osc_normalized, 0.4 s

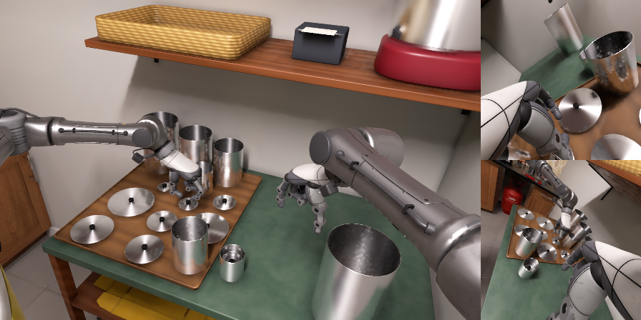R 624 -24 263, 0 1 -100, 7 100 1, 57, tips 10 1 134, 16 102 135, 7 47 80, -11 43 71. L 596 359 84, 1 -4 -100, -57 82 -4, 15, tips 16 -28 123, 18 -71 124, 7 -47 80, -11 -44 71. Base. Camera 153 -344 733, 58 62 -52, 75 -66 5

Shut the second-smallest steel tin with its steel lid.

[0.024, -0.028, 0.064, -0.009, -0.003, 0.000, -0.11, 0.000, 0.000, 0.000, 0.000, 0.000, 0.000, 0.000, 0.000, 0.000, 0.000, 0.000, 0.000, 0.056, 0.448, -0.081, 0.021, 0.014, 0.423, 0.86, -0.001, -0.034, -0.013, 0.001, 0.033, -0.012, 0.000, 0.000, -0.010, 0.000, 0.000, -0.008, 0.000, 0.000, 0.000]
